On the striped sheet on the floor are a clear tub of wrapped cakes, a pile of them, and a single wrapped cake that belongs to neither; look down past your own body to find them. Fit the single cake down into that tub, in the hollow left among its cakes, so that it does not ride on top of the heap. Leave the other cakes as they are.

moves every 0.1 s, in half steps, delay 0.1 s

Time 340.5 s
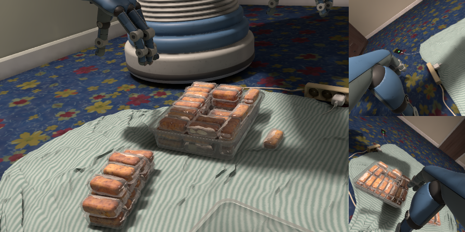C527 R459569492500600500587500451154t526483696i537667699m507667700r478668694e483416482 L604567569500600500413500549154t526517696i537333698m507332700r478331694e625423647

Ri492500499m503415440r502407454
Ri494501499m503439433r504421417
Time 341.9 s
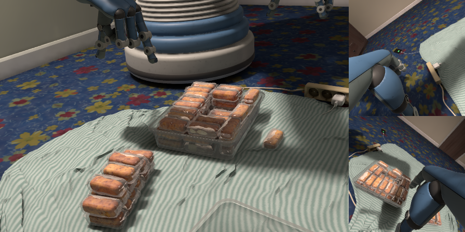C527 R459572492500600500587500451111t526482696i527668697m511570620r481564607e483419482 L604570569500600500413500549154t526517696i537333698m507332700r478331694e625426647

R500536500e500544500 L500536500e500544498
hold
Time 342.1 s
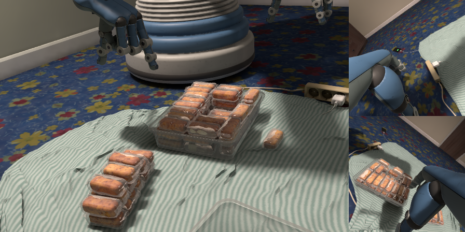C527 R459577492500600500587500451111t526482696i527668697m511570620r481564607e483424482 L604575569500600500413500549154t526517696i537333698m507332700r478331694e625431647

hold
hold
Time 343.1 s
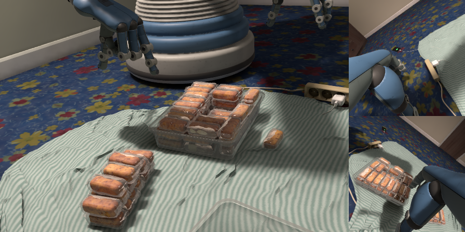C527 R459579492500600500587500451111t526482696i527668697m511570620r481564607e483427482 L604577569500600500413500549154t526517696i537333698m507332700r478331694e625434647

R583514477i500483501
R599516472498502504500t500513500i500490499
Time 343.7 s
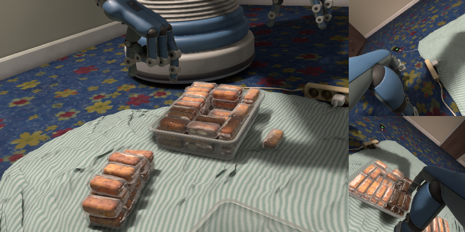C527 R481584486497600499587502450076t527503698i526638700m511570620r481564607e497423482 L604577569500600500413500549154t526517696i537333698m507332700r478331694e625434647

R624520465493502505500t500512500i500488500
R622518465493502507500t500511500i500488500
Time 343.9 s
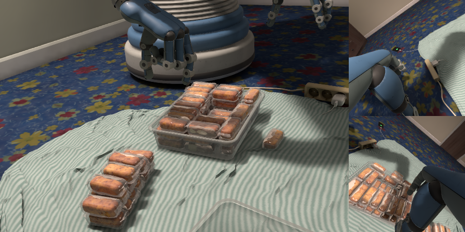C527 R491586482496600497586502450065t527510698i526631700m511570620r481564607e503422483 L604577569500600500413500549154t526517696i537333698m507332700r478331694e625434647

R624518465493502505500t499511500i500488500
R622518467493502507500t500511500i500495500
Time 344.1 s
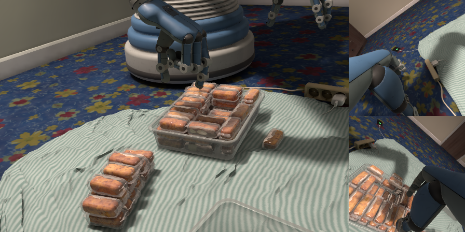C527 R502589479494600496586503449054t527517698i527623700m511570620r481564607e510421485 L604577569500600500413500549154t526517696i537333698m507332700r478331694e625434647

R624520465493502505500t500510500i500495500
R624520465493502505500t500510500
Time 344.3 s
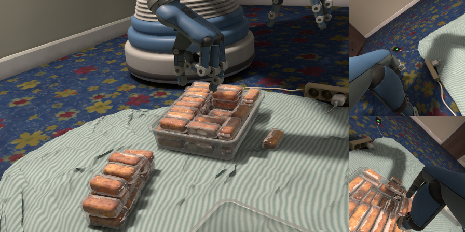C527 R513591476491599495585505448045t526523698i527618700m511570620r481564607e517420487 L604577569500600500413500549154t526517696i537333698m507332700r478331694e625433647

R624520465491502505500t500501500i500495500m500500499r500500499
R622518465491502505500t501511498i502486497m500500496r500501496
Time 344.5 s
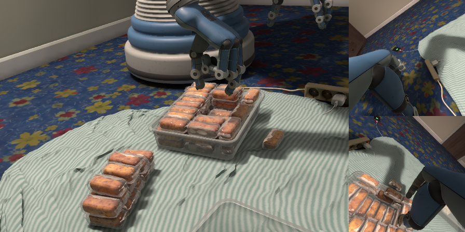C527 R524593472489599494585506448038t527530698i527616700m511570620r481564607e523420490 L604577569500600500413500549154t526517696i537333698m507332700r478331694e625433647

R622520467t500505499i500497499m500500499r500500499
R620522465494502503500t499503500i499504500m500500501r500500501
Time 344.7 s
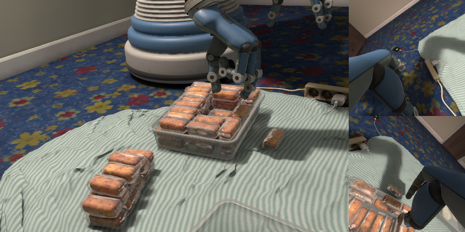C527 R534595469487599492584507447033t527532698i527611699m511570618r481564606e529421493 L604577569500600500413500549154t526517696i537333698m507332700r478331694e625433647

R610528468494502503500t499498501m500500503
R596532472t500499501i499504501
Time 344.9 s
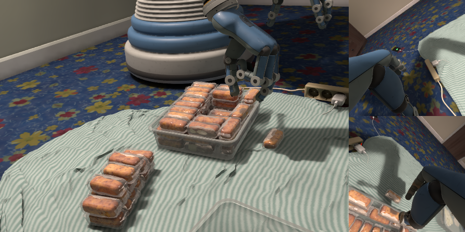C527 R545598466486599492584508446029t527536697i528611699m511570618r481564605e533422496 L604577569500600500413500549154t526517696i537333698m507332700r478331694e625433647

R568536481
R543538489
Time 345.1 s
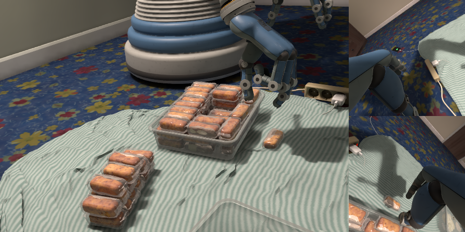C527 R554601463484598491583509445032t526535698i527615699m511570620r481564606e537425500 L604577569500600500413500549154t526517696i537333698m507332700r478331694e625433647

R521526494
hold
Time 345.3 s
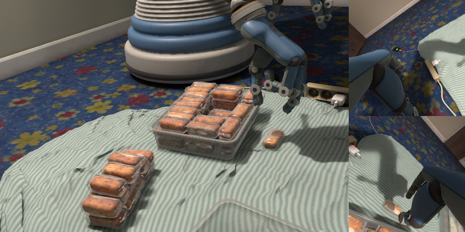C527 R559604462484598491583509445032t526535698i527615700m511570620r481564606e538429503 L604577569500600500413500549154t526517696i537333698m507332700r478331694e625433647

hold
R498496502
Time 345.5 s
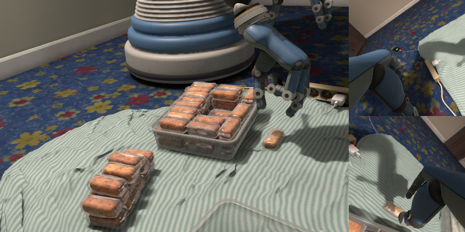C527 R560606461484598490583508445032t526535698i527615700m511570620r481564606e538432504 L604577569500600500413500549154t526517696i537333698m507332700r478331694e625433647

R498496500498500500500
R500496500
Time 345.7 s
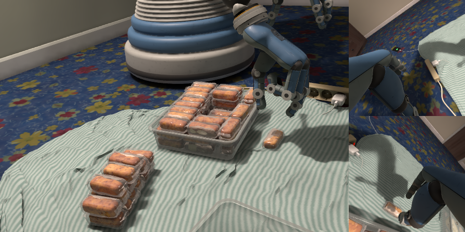C527 R560606461485598490584507446032t526535698i527615700m511570620r481564606e538432504 L604577569500600500413500549154t526517696i537333698m507332700r478331694e625433647

hold
R500498500
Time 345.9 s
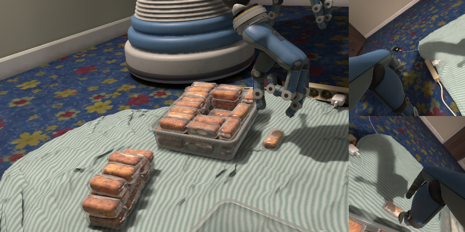C527 R560606461485598489584507445032t526535698i527615700m511570620r481564606e538432504 L604577569500600500413500549154t526517696i537333698m507332700r478331694e625433647

R500516500
R500536498
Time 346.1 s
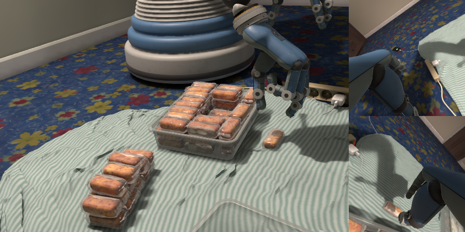C527 R560606461485598489583507445032t526535698i527615700m511570620r481564606e538432504 L604577569500600500413500549154t526517696i537333698m507332700r478331694e625433647

R500558500
R500566500
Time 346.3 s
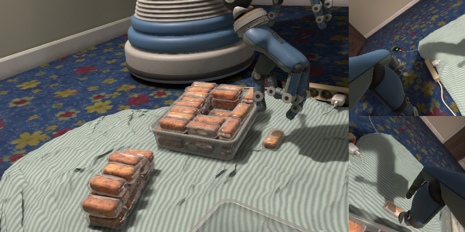C527 R560609461484598490584508446032t526535698i527615700m511570620r481564606e537435505 L604577569500600500413500549154t526517696i537333698m507332700r478331694e625433647

R500568500
R500562500
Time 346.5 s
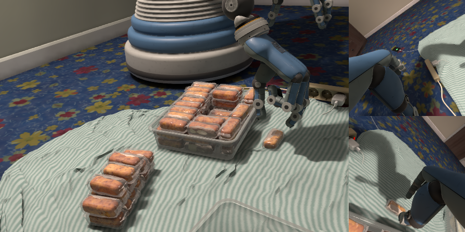C527 R560616461484598490583508446032t526535698i527615700m511570620r481564606e534442508 L604577569500600500413500549154t526517696i537333698m507332700r478331694e625433647

R498554500
R498544502
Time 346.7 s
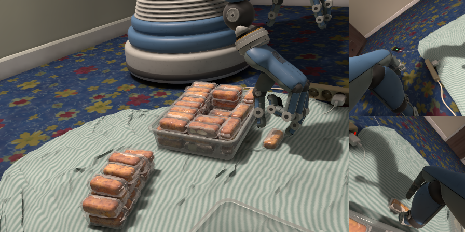C527 R561622461483598491583509446032t526535698i527615700m511570620r481564606e531449511 L604577569500600500413500549154t526517696i537333698m507332700r478331694e625433647

R498532502
R498522502
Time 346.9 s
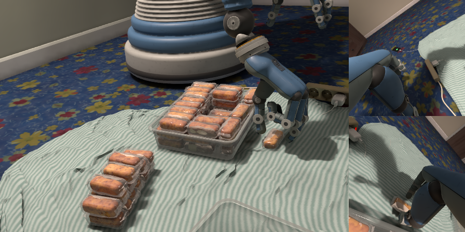C527 R560627461484598490583509446032t526535698i527615700m511570620r481564606e527455514 L604577569500600500413500549154t526517696i537333698m507332700r478331694e625433647

R498510500
hold
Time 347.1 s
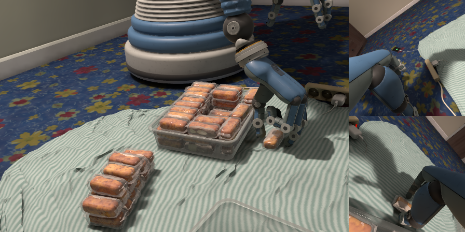C527 R560629461484598490583508445032t526535698i527615700m511570620r481564606e525459517 L604577569500600500413500549154t526517696i537333698m507332700r478331694e625433647

hold
hold
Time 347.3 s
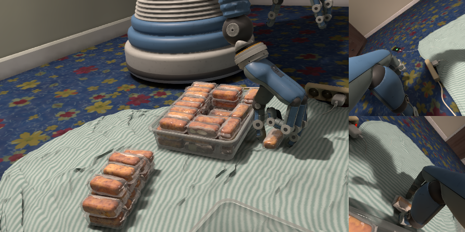C527 R561630460485598489584507446031t526535698i527614700m511570620r481564606e524460517 L604577569500600500413500549154t526517696i537333698m507332700r478331694e625433647

R498498504
hold
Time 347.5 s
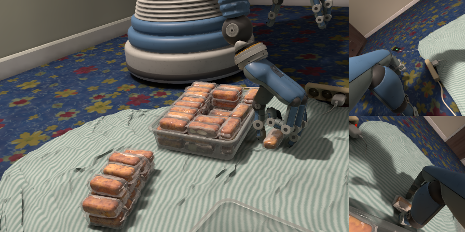C527 R561630460485598489584507446031t526535698i527614700m511570620r481564606e524461517 L604577569500600500413500549154t526517696i537333698m507332700r478331694e625433647

Rt500505500i500497500
Rt500513500i501489500
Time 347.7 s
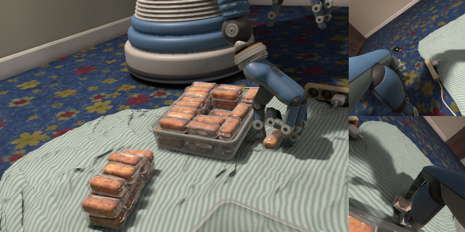C527 R561630460485598489584506445031t526535698i527614700m511570620r481564606e524461517 L604577569500600500413500549154t526517696i537333698m507332700r478331694e625433647

hold
Rt500512500i502488500
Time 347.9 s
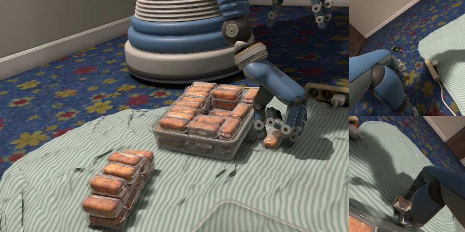C527 R561630460485598489584506445025t527540698i527612700m511570620r481564606e524461518 L604577569500600500413500549154t526517696i537333698m507332700r478331694e625433647

Rt500501499i500498499m500500499
Rt500503499i501495499m500500496r500501496
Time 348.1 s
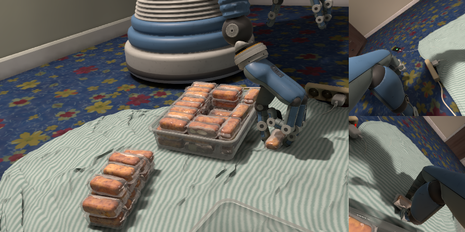C527 R561630460485598489584506445015t527547698i528606700m511570620r481564606e524461518 L604577569500600500413500549154t526517696i537333698m507332700r478331694e625433647

R495496506t500503499i500495499m500499495r500500495
R498482504m500499495r500500495
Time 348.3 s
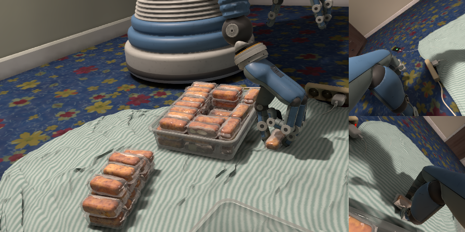C527 R561630460485598489583506445014t526547698i528605700m511570619r481565606e524461518 L604577569500600500413500549154t526517696i537333698m507332700r478331694e625433647

R498464504m500500495r500500495
R502438500500506500500m500500495r500501496
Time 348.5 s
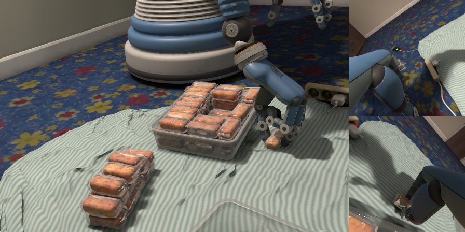C527 R560630461485598489584507445011t527549698i528602700m511569615r481565602e524460517 L604577569500600500413500549154t526517696i537333698m507332700r478331694e625433647

R502424500500514500500m500500496r500501496
R502416502502526502500m500501497r500501498
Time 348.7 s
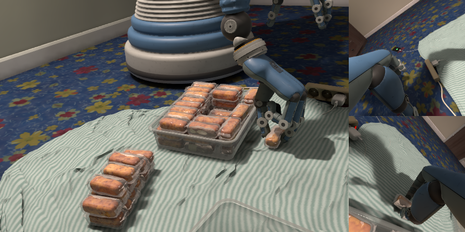C527 R560626461485598488583506445011t527549698i528602700m511570612r481565599e528454514 L604577569500600500413500549154t526517696i537333698m507332700r478331694e625433647

R498414504502536502500i500497499m500501498
R493418505502542504500r500501499
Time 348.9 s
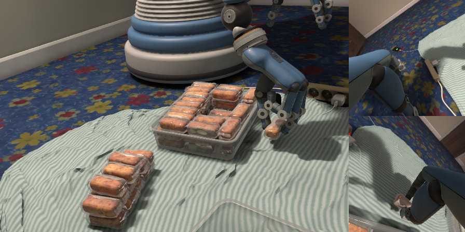C527 R560619461485598489579505439011t527549698i528602700m511570610r481566597e534446511 L604577569500600500413500549154t526517696i537333698m507332700r478331694e625433647

R487424507502546504500
R481432510502546504500i500498500
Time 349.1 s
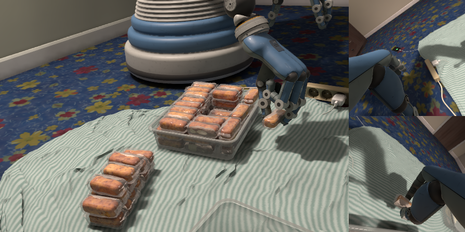C527 R560612461485598491571505430011t527549698i529601699m511570609r481566596e540438509 L604577569500600500413500549154t526517696i537333698m507332700r478331694e625433647

R478438514502546504500
R472444519502544504500m500500499
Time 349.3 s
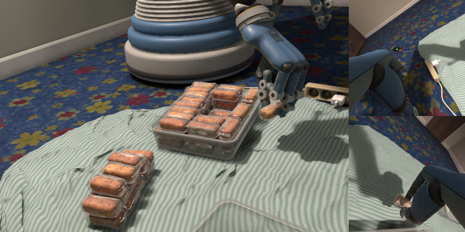C527 R559606462484598494561505421011t527549698i529601699m511570609r481567596e545431509 L604577569500600500413500549154t526517696i537333698m507332700r478331694e625433647

R466450520502544504500t500503499
R461460526502544504500
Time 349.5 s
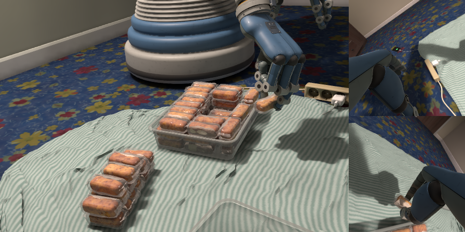C527 R556601464483598497549506413011t527549698i528601700m511570608r481567596e548426510 L604577569500600500413500549154t526517696i537333698m507332700r478331694e625433647

R457468528502546504500e529476515
R454476531502546504500
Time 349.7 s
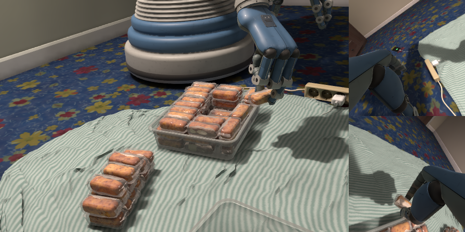C527 R553597466482598499537506407010t527550697i528601700m511571608r481567596e551422511 L604577569500600500413500549154t526517696i537333698m507332700r478331694e625433647

R452482533500546502500
R452488537500544502500
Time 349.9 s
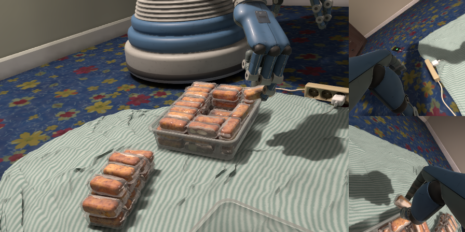C527 R550596469482598502524506403010t527550697i528601700m511571608r481567596e553420511 L604577569500600500413500549154t526517696i537333698m507332700r478331694e625434647

R450494537500544502500
R450496537502544502500
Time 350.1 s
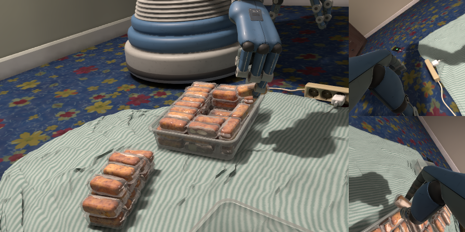C527 R545595472483598505510506401010t527550697i528601700m511571608r481567596e554419512 L604577569500600500413500549154t526517696i537333698m507332700r478331694e625434647

R448498537502546502500
R443498540502546502500
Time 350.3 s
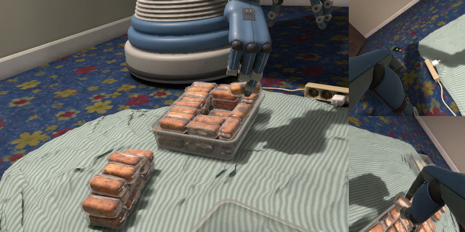C527 R541595475484598507497506400010t527550697i528601700m511571608r481567596e555419513 L604577569500600500413500549154t526517696i537333698m507332700r478331694e625434647

R441500542500546502500
R439506544500542502500
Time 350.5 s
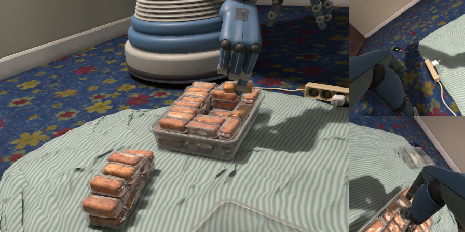C527 R537595479485598510482507402010t527550697i528601700m511570608r481567596e555419513 L604577569500600500413500549154t526517696i537333698m507332700r478331694e625434647

R443514542502538502500
R452524533502528502500
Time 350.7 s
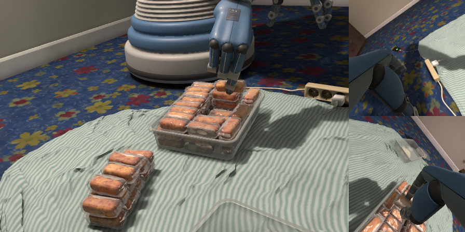C527 R532596482486598511469506405010t527550697i528601700m511570608r481567596e554420512 L604577569500600500413500549154t526517696i537333698m507332700r478331694e625434647

R465528522502518502500
R482520514
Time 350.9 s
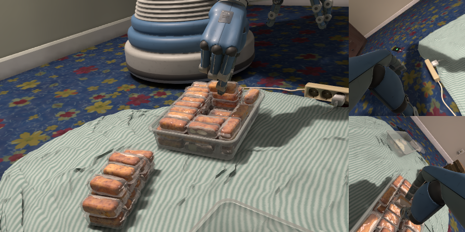C527 R527598486487598513460507409010t527550697i528601700m511570608r481567596e553422512 L604577569500600500413500549154t526517696i537333698m507332700r478331694e625434647

R493508507500504500500
R498498502
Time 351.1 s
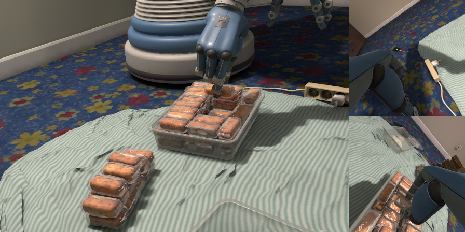C527 R525601487487598514457507410010t527550697i528601700m511570608r481567596e552425512 L604577569500600500413500549154t526517696i537333698m507332700r478331694e625434647

Rt500502500m500500501r500500501
hold
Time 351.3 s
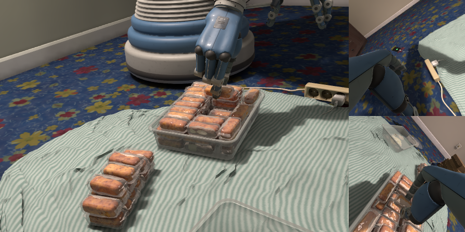C527 R525601488487598514456507410010t527550697i528601700m511570608r481567596e551425512 L604577569500600500413500549154t526517696i537333698m507332700r478331694e625434647

Rr500499501
Rm500500501
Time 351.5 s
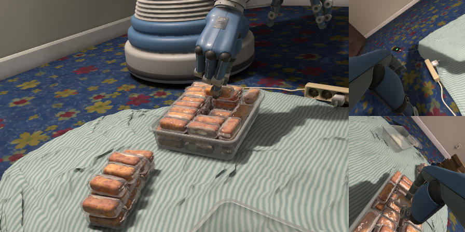C527 R525601487487598514456507411010t526550698i528601700m511570608r481567597e551425512 L604577569500600500413500549154t526517696i537333698m507332700r478331694e625434647

R500494502
R500492502
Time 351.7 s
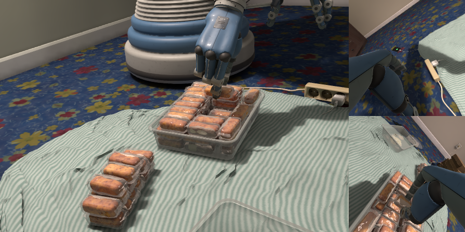C527 R525601487487598514456507410010t526550698i528601700m511570609r481566597e551425512 L604577569500600500413500549154t526517696i537333698m507332700r478331694e625434647

hold
hold
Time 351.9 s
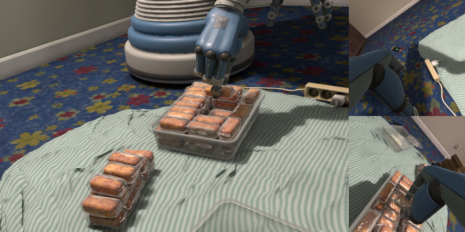C527 R525601488487598514456507410010t526550698i528601700m511570609r481566597e551425512 L604577569500600500413500549154t526517696i537333698m507332700r478331694e625434647

hold
hold
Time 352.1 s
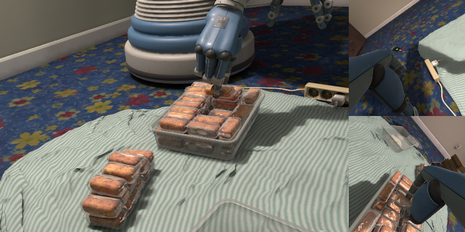C527 R525600487487598514456507410010t526550698i528601700m511570609r481566597e552424512 L604577569500600500413500549154t526517696i537333698m507332700r478331694e625434647

hold
R498494500
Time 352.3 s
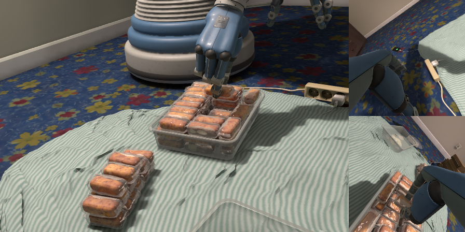C527 R525600488487598514456507410010t526550698i528601700m511570609r481566597e552424512 L604577569500600500413500549154t526517696i537333698m507332700r478331694e625434647

hold
hold
